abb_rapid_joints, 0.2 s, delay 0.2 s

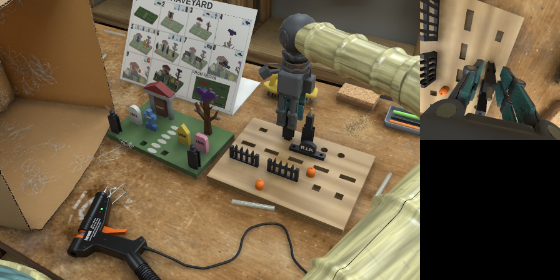R joints 113 49 62 87 -74 -81 -32, 831 -361 90, 0 0 -100, 91 -41 0, 33. Torso joints 588. Base. Camera -54 -280 782, 74 11 -66, 11 -99 -4
MoveAbsJ [112.7,48.8,62.0,87.0,-74.4,-80.7,-32.4], vmax, fine, tool0;
g_MoveTo 33.4;
Set_torso [587.8];
Set_base [0.0,0.0,0.0];

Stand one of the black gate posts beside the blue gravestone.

MoveAbsJ [112.6,48.8,61.9,86.9,-74.4,-80.6,-32.5], vmax, fine, tool0;
g_MoveTo 8.3;
